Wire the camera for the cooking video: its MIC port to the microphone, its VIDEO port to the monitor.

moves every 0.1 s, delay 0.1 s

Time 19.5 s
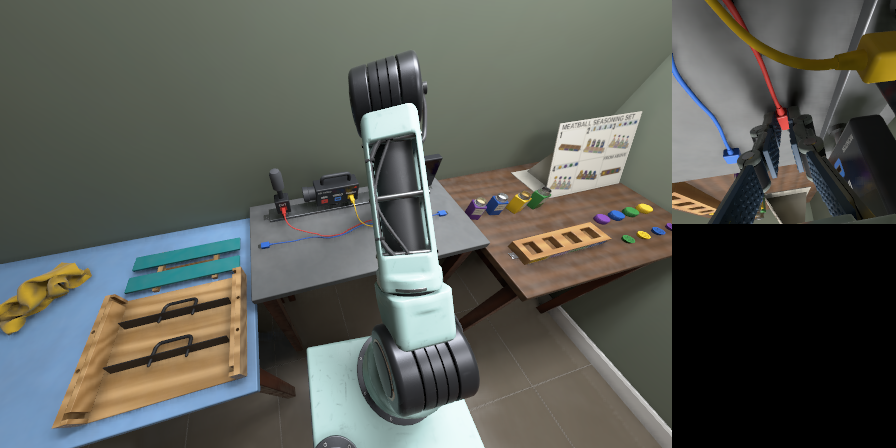C551 R575654404551582526455500589011e516532331

R498475487500498500500
R495472478500496501500
R487477468499491501500
R480485460498487502500e492471462
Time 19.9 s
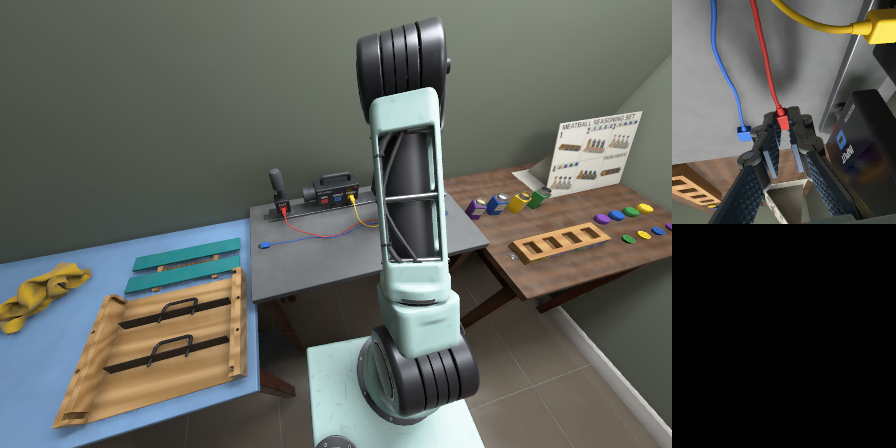C551 R573643396549582529450499587011e517523323

R476490457497485503500e495473461
R474493458496484504500e505474460
R471494461495484504500e513477461
R466495464495484504500e519479461
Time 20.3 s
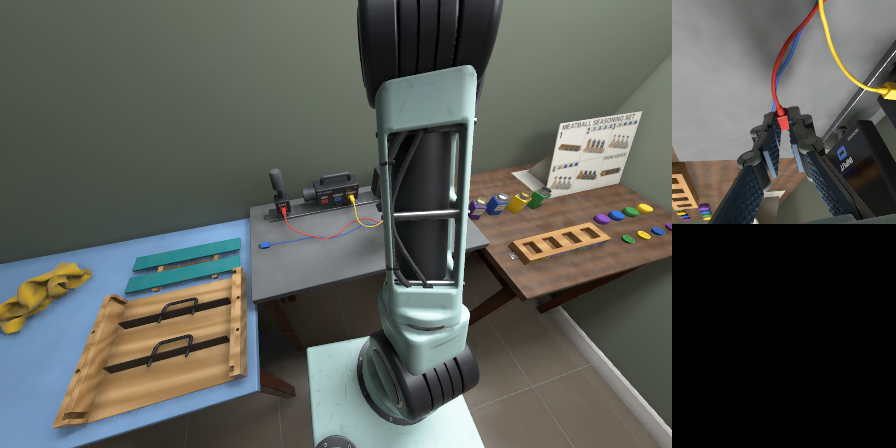C551 R562639378537586536431499573011e515511305

R461496470495484504500e519484465
R459497474495483504500e515488469
R455498479495483503500
R453499483497484502500
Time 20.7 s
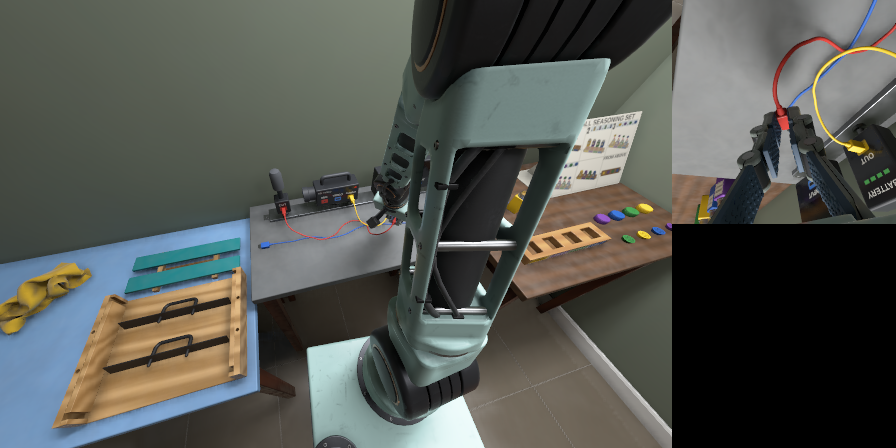C551 R545637365523590538415499553011e522503289

R451499488498483501500
R450499493500483500500
R451499499502484499500
R451499505504484499500
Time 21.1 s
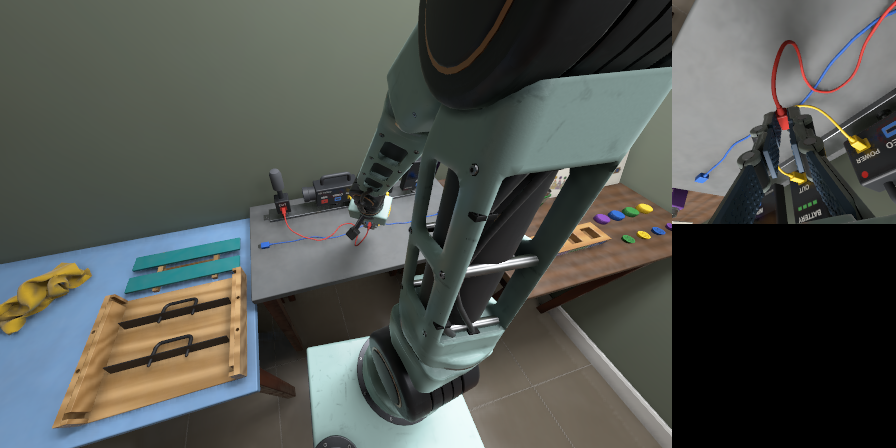C551 R523636361513590542405500530011e522501282

R454499513506483500500
R457498520506483500500
R459498525506483500500
R463498527506484501500
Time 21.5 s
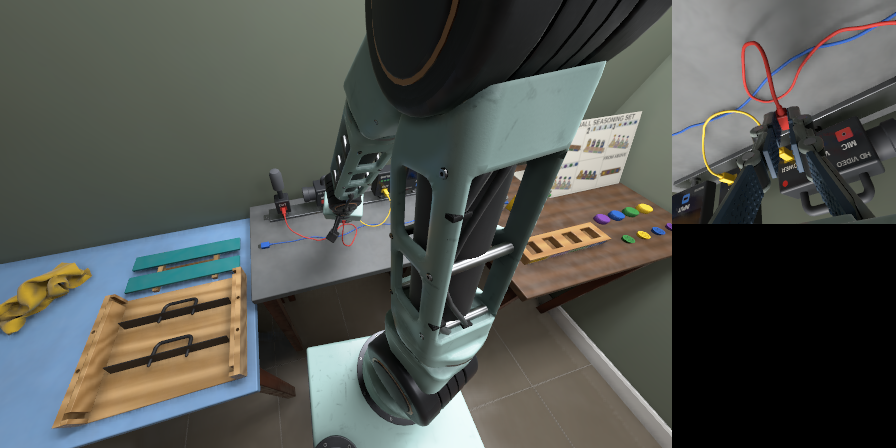C551 R503635368503586551400500505011e516502283

R473503523505485501500
R484508519504487501500
R488510517503489502500
R493512512502491501500
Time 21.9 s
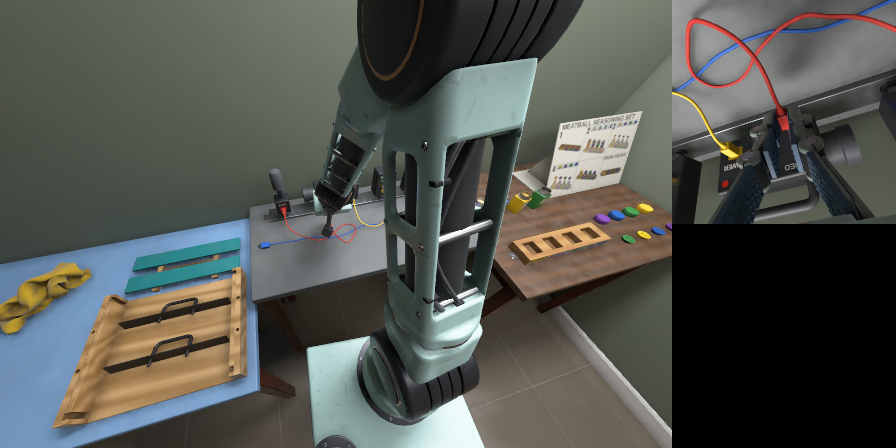C551 R493638377491583555401500484011e516505293

R497510508501493501500
R500505504
hold
R500500500
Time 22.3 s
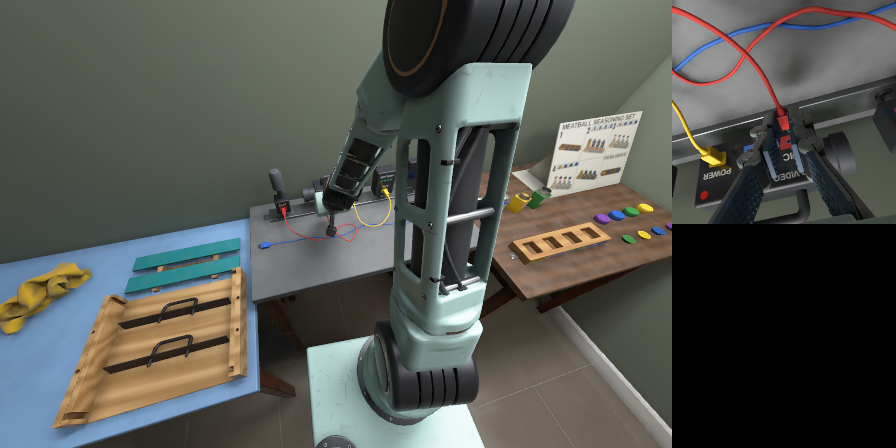C551 R492642380486582555403499476011e522508302

hold
R500500502
R501499507500499500500
R501498510
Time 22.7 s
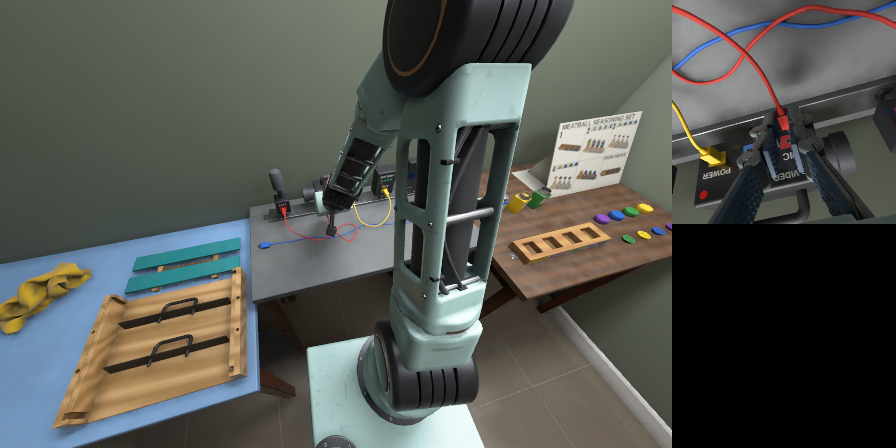C551 R492642380486582555403499476011e522508302

R501498511
R500499508
R499499506
R499499504
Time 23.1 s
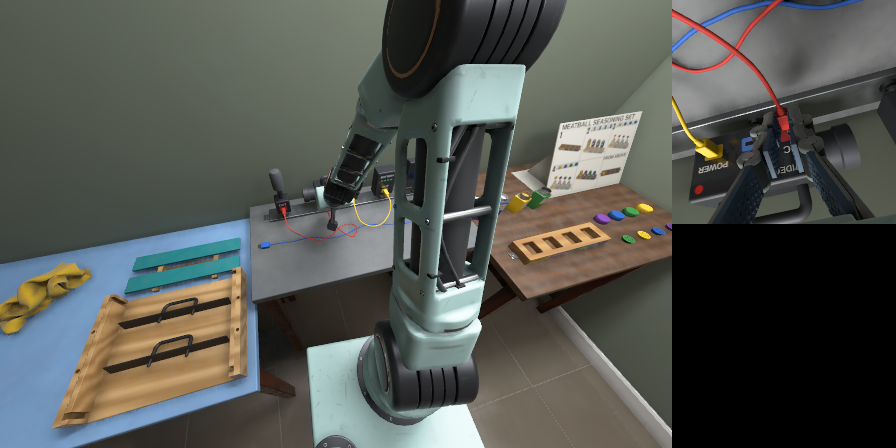C551 R492641385485582555403499475011e522509303

R499500504
R498500506
R498500508
R497500510
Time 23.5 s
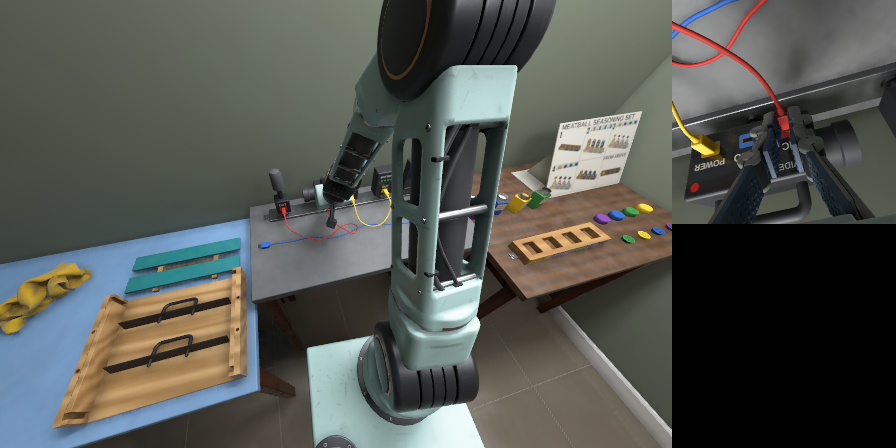C551 R491641387485582555403499475011e521510304

R497500513
R497500512
R497500512
hold
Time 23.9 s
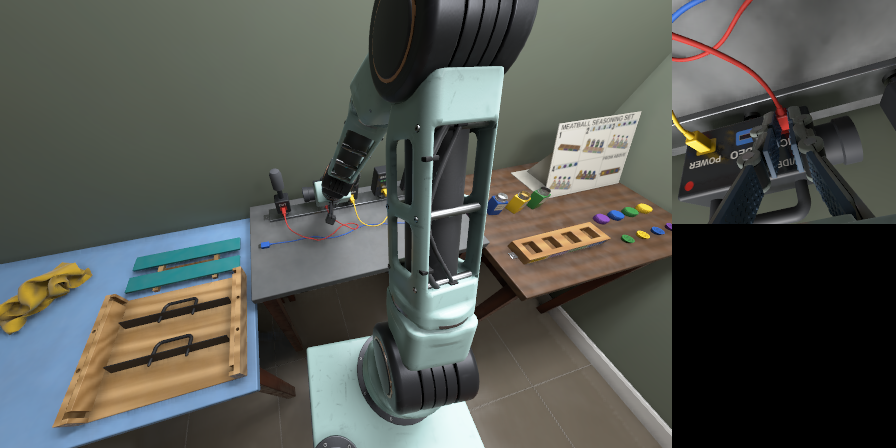C551 R491641389485583554403499475011e519510306

R498500507502500500500
hold
hold
R499500504
R500500501
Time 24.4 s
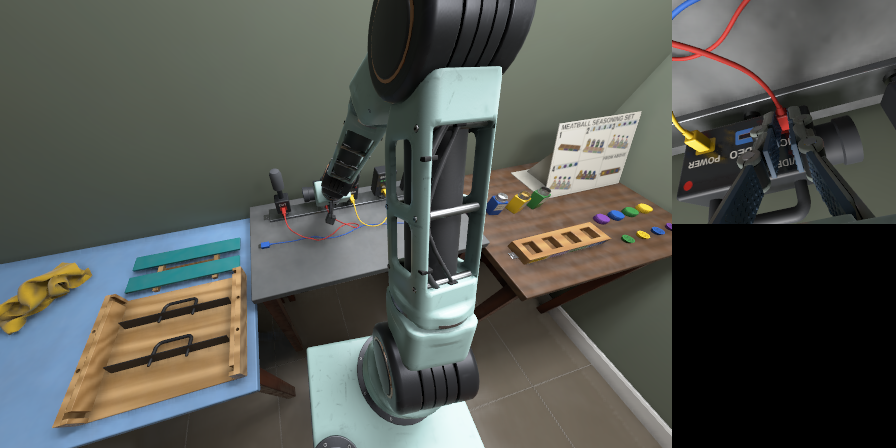C551 R491641389485583554403499475011e519510306

R500500499
R501500497
hold
hold
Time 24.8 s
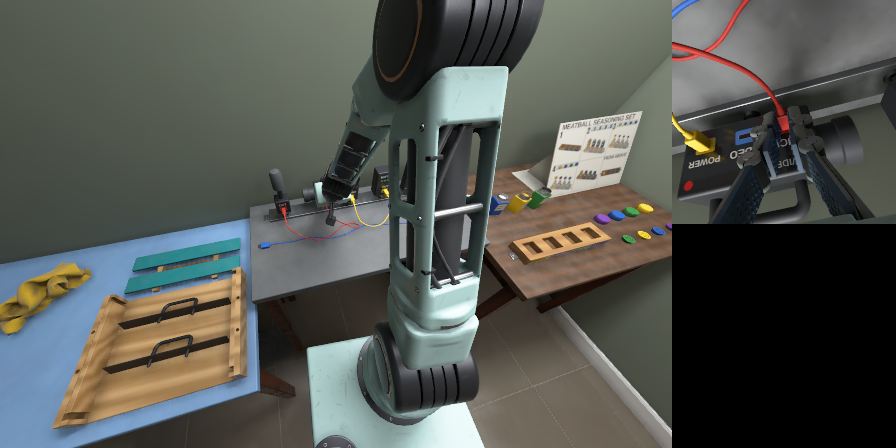C551 R491641389485582555403500475011e521510305

R501500497500500500510
hold
hold
hold
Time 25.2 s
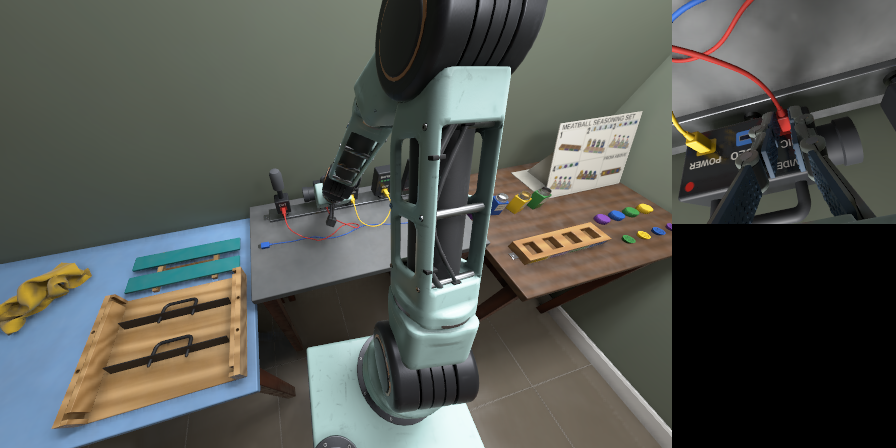C551 R491641388485582556403500475018e521510305

hold
hold
R501494496
R502487491
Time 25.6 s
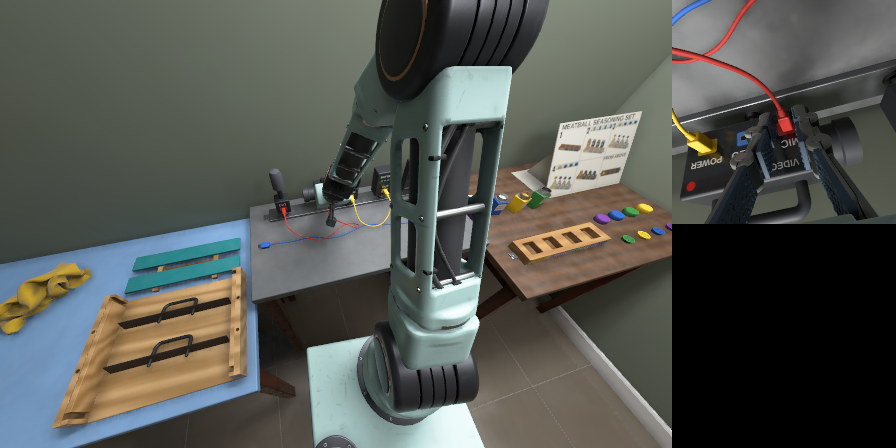C551 R491641388485582556403500475021e521510305

R502482487500499500500
R500481486500498500500
R496485485499493500500
R490488484499488500512
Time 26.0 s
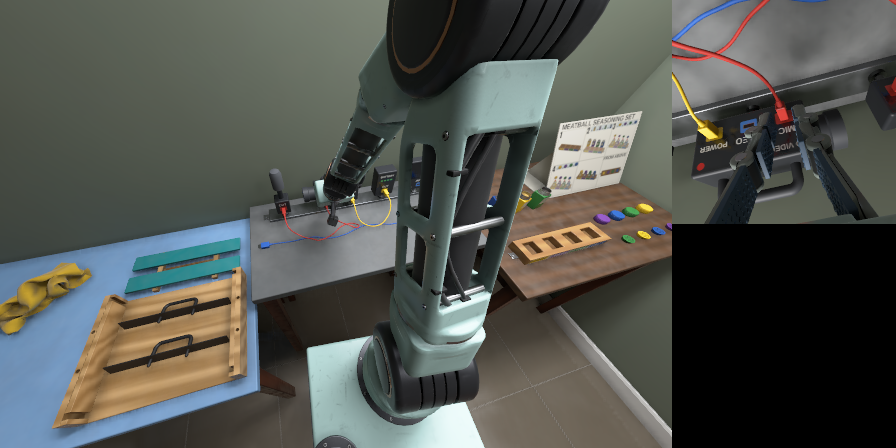C551 R491632381482582554405499470021e523505294

R487493485500485500500
R483495485500483500500
R482496487500482500500
R481497487500482500500
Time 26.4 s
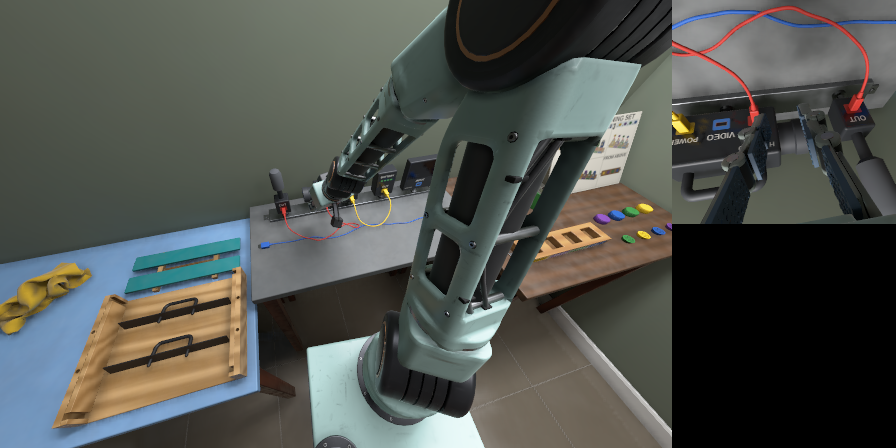C551 R485630375472582550413500451033e530504292

R481498487500482501500
R481498487500482501500
R480499488500482500500
R479500489500482500500
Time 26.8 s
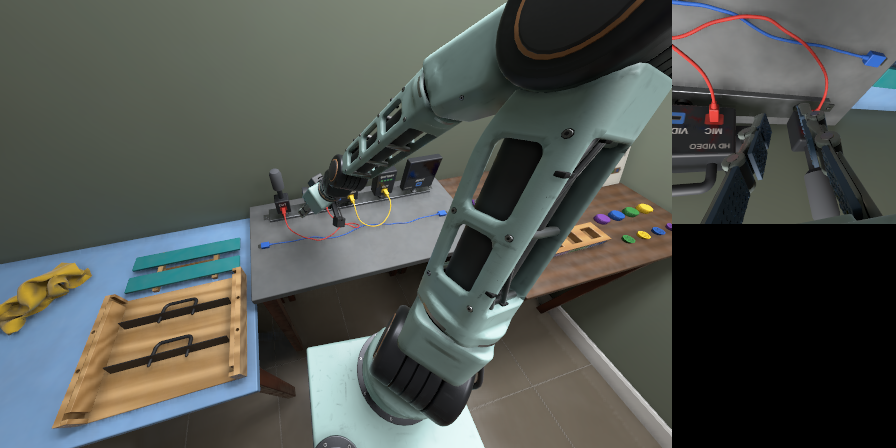C551 R476629369458582539432500427033e542507296

R479501489500482501500
R480501489500483501500
R479502490500483500500
R478503491499482500500
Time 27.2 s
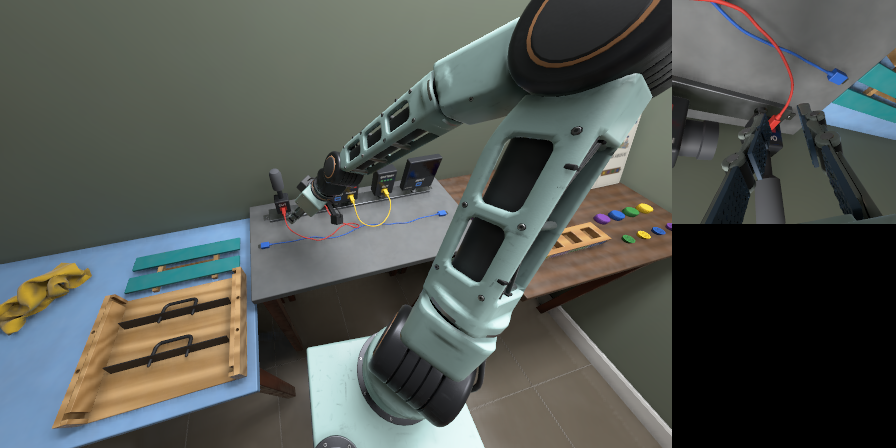C551 R467629364450582527454501411033e549511302

R478504491499482500500e505513521
R478504492500482500500e502514521
R477506492500482501500e502516524
R478508492500482501500e501518526
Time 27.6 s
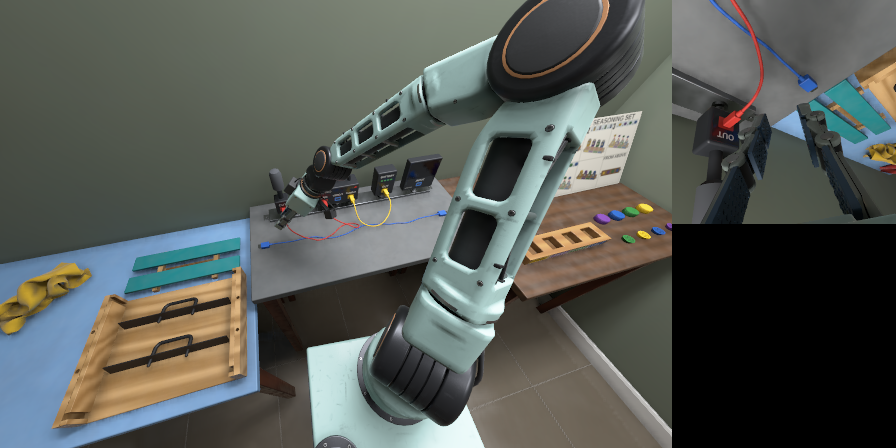C551 R458631361445582513477500403033e550515309

R481511494500483500500e499520526
R481514495500483500500
R483517496500483500500
R487519497500484500500
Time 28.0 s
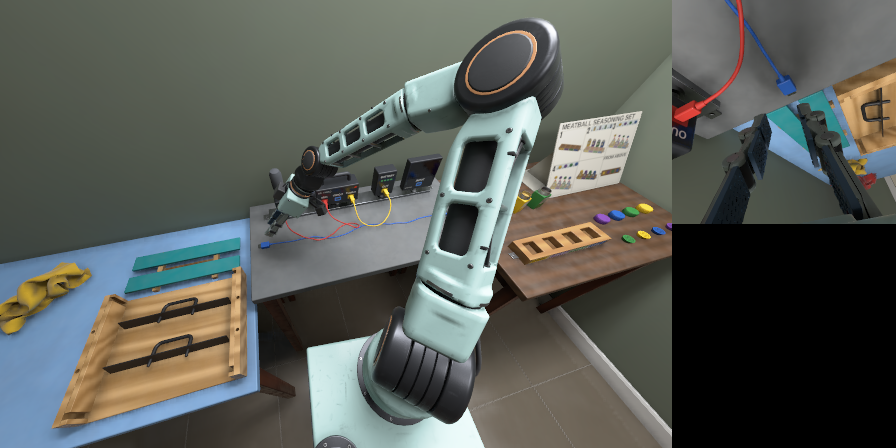C551 R449636358443582498504500400033e549525321

R491518498500487500500
R494514499501491500500
R497508499
hold
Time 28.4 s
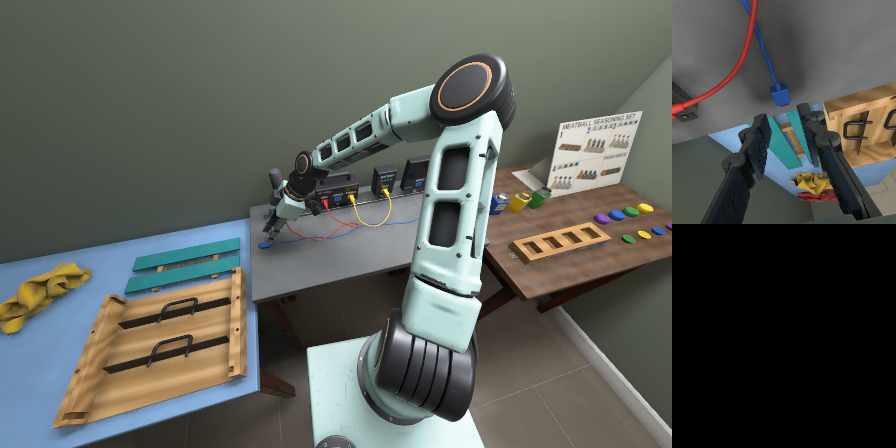C551 R446643357445582488522500402033e547534331

hold
hold
R497505500
R494510499499500501500
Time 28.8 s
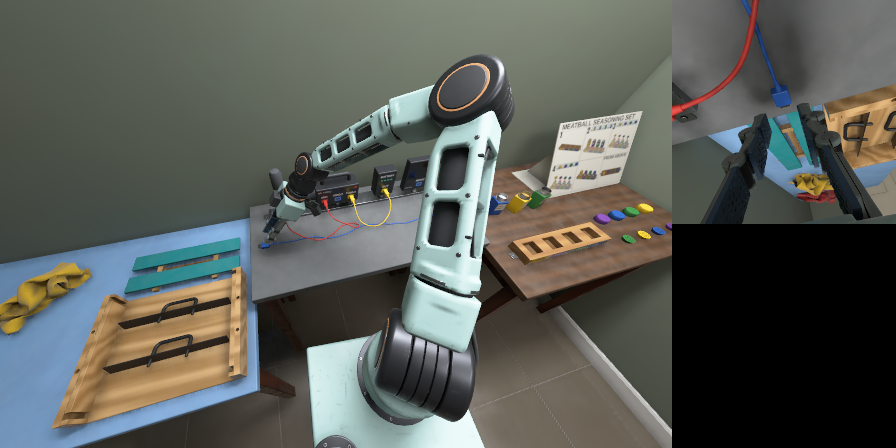C551 R446644358445582488521500402033e547534331

R492514499
R493515499
R495515498
R498514500
